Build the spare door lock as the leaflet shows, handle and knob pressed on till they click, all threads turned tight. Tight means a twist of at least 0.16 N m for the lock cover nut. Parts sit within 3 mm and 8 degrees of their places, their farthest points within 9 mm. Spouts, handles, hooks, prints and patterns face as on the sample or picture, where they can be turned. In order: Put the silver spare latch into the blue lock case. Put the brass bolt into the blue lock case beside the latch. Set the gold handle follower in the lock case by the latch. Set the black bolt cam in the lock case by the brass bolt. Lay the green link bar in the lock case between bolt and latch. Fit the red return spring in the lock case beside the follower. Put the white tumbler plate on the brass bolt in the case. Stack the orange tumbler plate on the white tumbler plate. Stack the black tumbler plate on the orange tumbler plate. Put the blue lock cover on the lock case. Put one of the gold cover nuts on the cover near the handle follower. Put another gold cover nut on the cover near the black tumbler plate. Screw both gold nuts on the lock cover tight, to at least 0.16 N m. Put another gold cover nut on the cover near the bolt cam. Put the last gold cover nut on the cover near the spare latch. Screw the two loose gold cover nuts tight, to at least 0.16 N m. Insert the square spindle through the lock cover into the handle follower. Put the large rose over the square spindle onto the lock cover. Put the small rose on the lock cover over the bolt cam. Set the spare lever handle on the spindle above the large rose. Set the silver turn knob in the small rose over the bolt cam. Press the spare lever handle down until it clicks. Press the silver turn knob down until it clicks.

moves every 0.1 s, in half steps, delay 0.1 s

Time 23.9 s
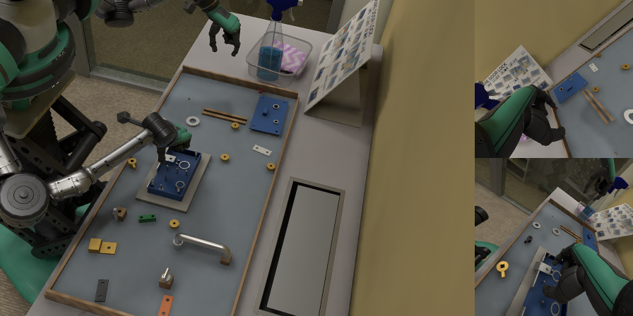C546 R470748490491600503539500592032t515515624i515579625m506543574r490541566l478539559e409702411 L508720580500600500404500527028t515483624i515424625m506457574r491460566l479461559e421717619

R443494397506554511500e387454429
R442498395508554510500
R444500395508554510500
R444504395510554509500
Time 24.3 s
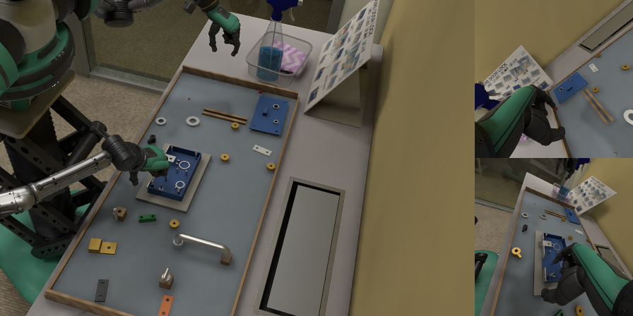C546 R458747469488598513572500570038t515510624i515583625m506543574r490541566l478539559e385693396 L508720580500600500404500527028t515483624i515424625m506457574r491460566l479461559e421717619

R442502395509552507500
R442504395509552507500
R442506394510554505500
R441508396510554505500
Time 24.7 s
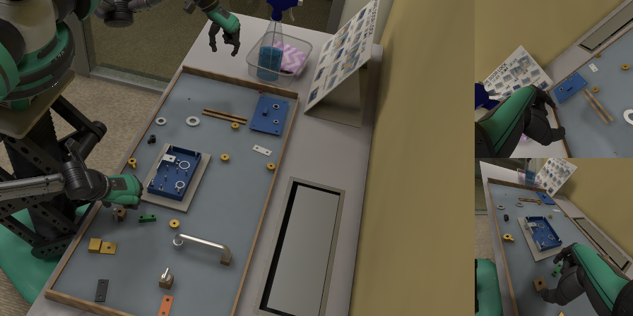C546 R448747451489597522591500542038t515510624i515583625m506543574r490541566l478539559e362675390 L508720580500600500404500527028t515483624i515424625m506457574r491460566l479461559e421717619

R442510400510552503500
R451512412510544503500e453436522
R461516427507536502500e464460518
R475522454504524501500
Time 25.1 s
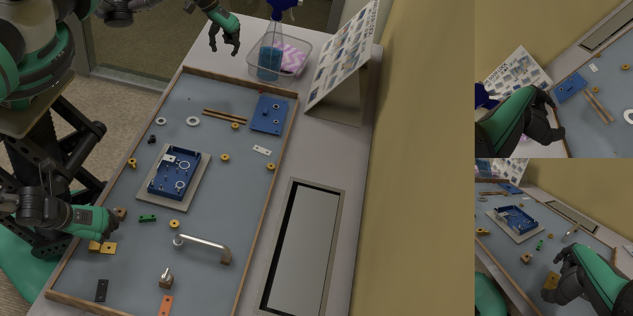C546 R436749429498594533600500503038t515510624i515583625m506543574r490541566l478539559e347656394 L508720580500600500404500527028t515483624i515424625m506457574r491460566l479461559e421717619

R485528476503512501500
R495530491
R497524499
R500514500
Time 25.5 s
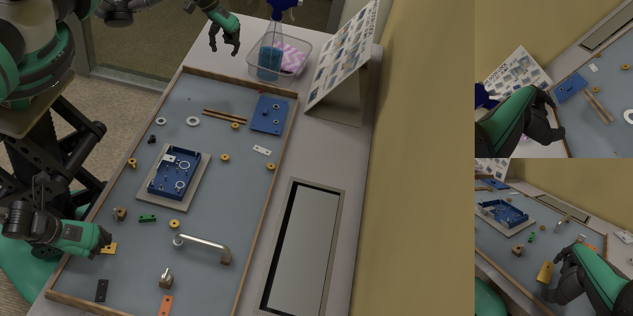C546 R433755425501594535600501495038t515510624i515583625m506543574r490541566l478539559e346656395 L508720580500600500404500527028t515483624i515424625m506457574r491460566l479461559e421717619

hold
hold
R498498501
R498500501t500504500i500497500
R500514500t500506500i500494500
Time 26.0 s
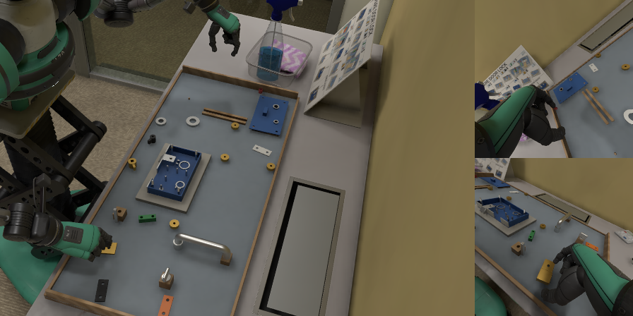C546 R433756424501594535600501495038t515510624i515583625m506543574r490541566l478539559e347657394 L508720580500600500404500527028t515483624i515424625m506457574r491460566l479461559e421717619

R499526498499498498500
R499530498t500504500i500495500
R499524498500498500500t500503500i500495500
R500514500t500503500i500495500
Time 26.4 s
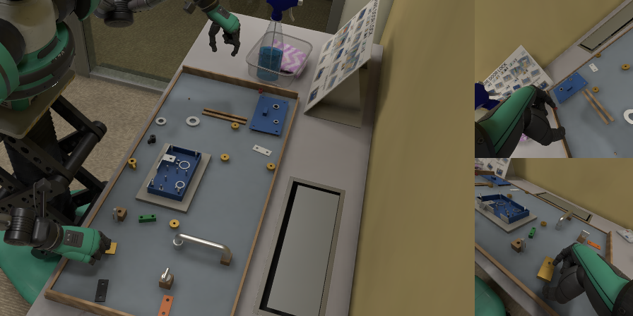C546 R433760424501594535600500496030t515516624i515577625m506543574r490541566l478539559e348659393 L508720580500600500404500527028t515483624i515424625m506457574r491460566l479461559e421717619

Rt500504500i500496500
Rt500504500i500496500
Rt500504500i500496500
Rt500504500i500496500
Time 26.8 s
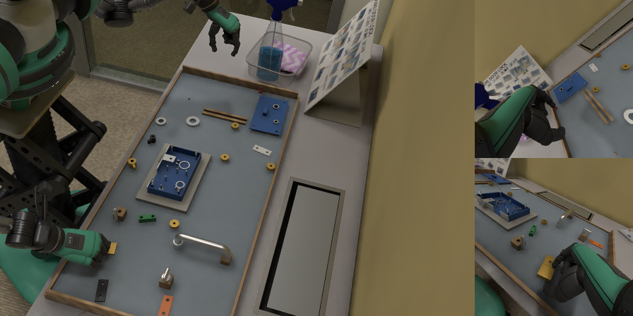C546 R433762424501594535600500496023t515520624i515572625m506543574r490541566l478539559e349661393 L508720580500600500404500527028t515483624i515424625m506457574r491460566l479461559e421717619

Rt500504500i500495500
Rt500504500i500495500
Rt500504500i500495500
Rt499500500i500495500
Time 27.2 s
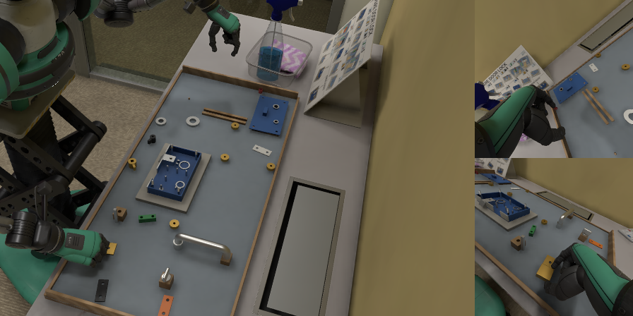C546 R433762424501594535600500496016t515525624i515568625m506543574r490541566l478539559e349661393 L508720580500600500404500527028t515483624i515424625m506457574r491460566l479461559e421717619

Rt500499500i500495500
Ri501494500
Ri501494500
Rt500509498i501493498r500500499
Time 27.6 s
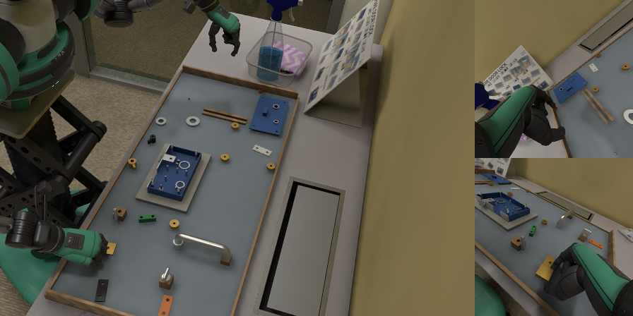C546 R433762424501594535600500496015t515523625i515564626m506543574r490541566l478539559e349661393 L508720580500600500404500527028t515483624i515424625m506457574r491460566l479461559e421717619

Rt501523494i502482493m500500498r500500497l501501498
R500498500t503534488i505473487m500500497
R500482500t503523492i504479491m500500497r500500497l501501497
R503462503t501504499i500497499m500500497r500500497
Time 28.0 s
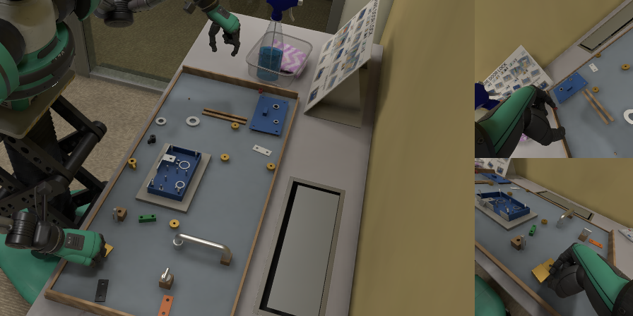C546 R433762424501594535600501496000t515541620i518548621m506543572r490541564l479540558e349661393 L508720580500600500404500527028t515483624i515424625m506457574r491460566l479461559e421717619

R511438519t503505499i501495499m500500497r500500497l500500498
R522422543500502500500t501492504i498510505m500500504r500500504l500499503
R534430564500504500500t501497503i499506504l500499504e491504503
R529460551t501500502i499502502r500500504
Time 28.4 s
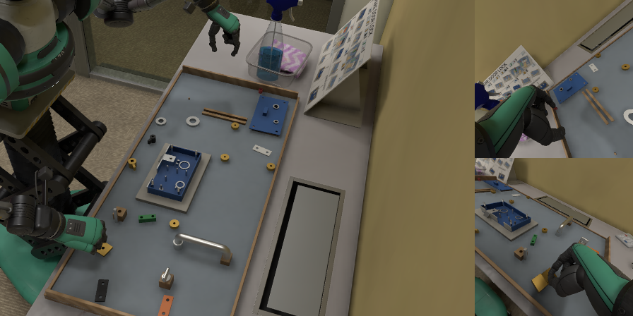C546 R435751428501594535600501496000t514539622i517551623m507543570r490540562l479539556e346655395 L508720580500600500404500527028t515483624i515424625m506457574r491460566l479461559e421717619

R515488522t500504501i500496500
R501500504t500505500
Rt500505500i500497500
Rt501510497i502490497m500500499r500500499l500500499
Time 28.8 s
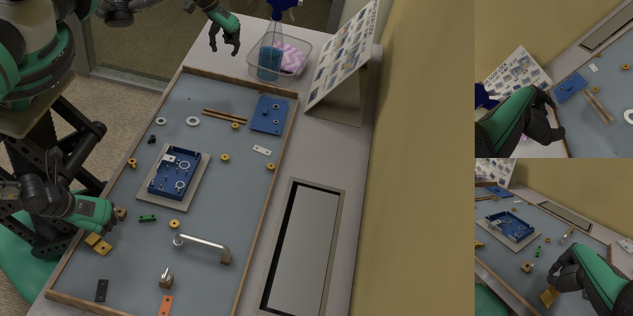C546 R439746435501594534600500495000t515539625i516553626m506544574r490540566l479539560e346658394 L508720580500600500404500527028t515483624i515424625m506457574r491460566l479461559e421717619

R500500500500498500500t502513495i503486495m500500498r500500498
R497502499498492501500t501501498i500499499m500500499r500500499
R496504499494486500500t500479501i497523502m500500501
R493506498491476499500t500467500i497537500r500500501l500500501
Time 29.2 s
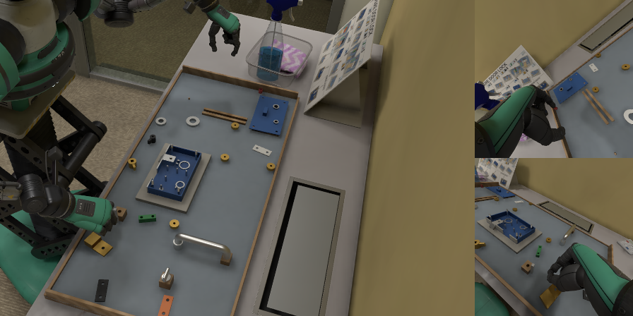C546 R438746435501594534600501497000t515541624i518551626m507544573r490540565l479539559e346658394 L508720580500600500404500527028t515483624i515424625m506457574r491460566l479461559e421717619

R491508499489466498500t500470500i499531499
R489510498487458498500i500516498
R487512498484454497500t500495499i500504499
R487512498485452495500t500499500
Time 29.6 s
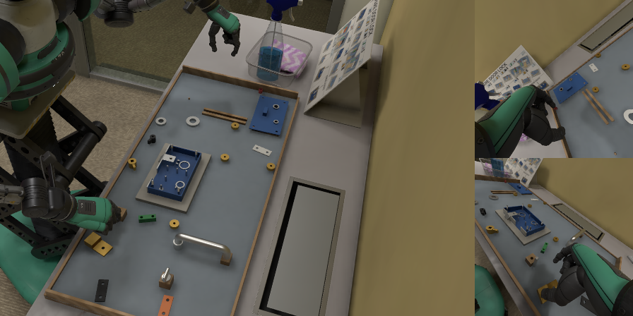C546 R436748434494596526598501519041t515509624i515586625m507544574r490540566l478539560e348658394 L508720580500600500404500527028t515483624i515424625m506457574r491460566l479461559e421717619

R487512498485450493500
R484512497485450493500
R483514500486450490500
R485512499488454490500
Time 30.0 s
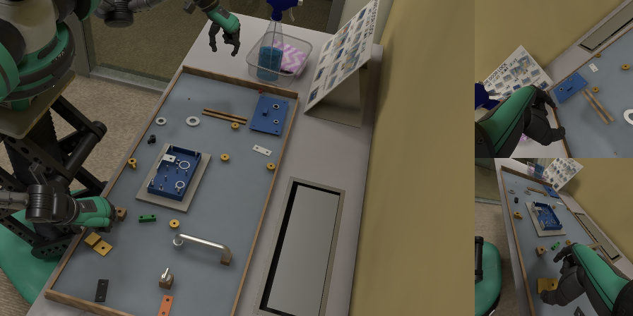C546 R434750434492599514588500548043t515507624i515586625m507544574r490540566l478539560e349660393 L508720580500600500404500527028t515483624i515424625m506457574r491460566l479461559e421717619

R487510498488458491500
R489510498491464493500
R489510498493468492500
R491510499495476493500
